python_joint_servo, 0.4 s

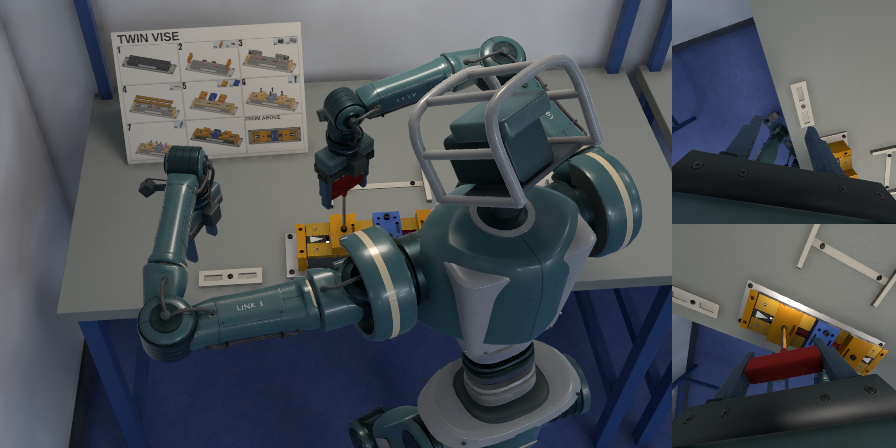R joints 110 -6 -94 85 -69 85 73, 360 122 192, -1 1 -100, 29 -96 -1, 80. L joints 106 85 -93 113 -84 101 -111, 363 414 176, 0 0 -100, 66 -75 1, 61. Torso joints 398. Base. Camera -687 597 1409, 60 -26 -75, -41 -91 -1
right.servo_j([1.914, -0.097, -1.643, 1.488, -1.212, 1.492, 1.268])
right.gripper.move(0.080)
left.servo_j([1.850, 1.490, -1.630, 1.973, -1.461, 1.756, -1.933])
left.gripper.move(0.061)
torso.move(0.398)
base.move(0.000, 0.000, 0.000)

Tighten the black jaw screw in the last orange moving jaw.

right.servo_j([1.929, -0.093, -1.627, 1.483, -1.199, 1.508, 1.264])
right.gripper.move(0.069)
left.servo_j([1.851, 1.492, -1.629, 1.977, -1.461, 1.757, -1.931])
